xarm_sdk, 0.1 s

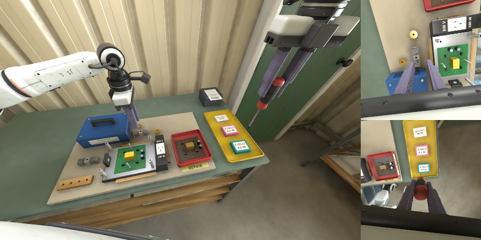R 485 -202 309, 0 0 -100, 8 -100 0, 29. L 477 251 125, -1 0 -100, -94 -34 1, 33. Base. Head 8 45. Camera 151 11 497, 70 10 -71, 14 -99 0
right.set_servo_cartesian([485.3, -202.3, 309.0, 179.8, 0.0, 4.6])
right.set_gripper_position(190)
left.set_servo_cartesian([477.3, 250.6, 125.2, 179.2, 0.1, -70.1])
left.set_gripper_position(221)
base.move(0.0, 0.0, 0.0)
head.move(7.9, 45.1)

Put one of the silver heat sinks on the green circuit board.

right.set_servo_cartesian([485.0, -202.4, 309.3, 179.9, 0.0, 4.6])
right.set_gripper_position(0)
left.set_servo_cartesian([490.7, 252.0, 104.7, 179.9, 0.1, -70.2])
